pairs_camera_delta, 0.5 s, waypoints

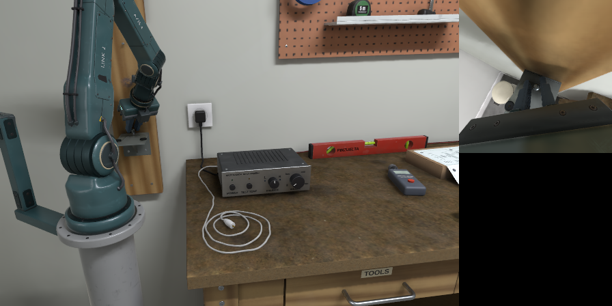R -311 -83 1035, -40 56 72, 76 -24 61, 19. Camera 1271, -3 -94 -34

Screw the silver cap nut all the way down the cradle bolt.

position x=+0 y=+0 z=+0 rotation rx=-0.4 ry=-13.7 rz=-4.9
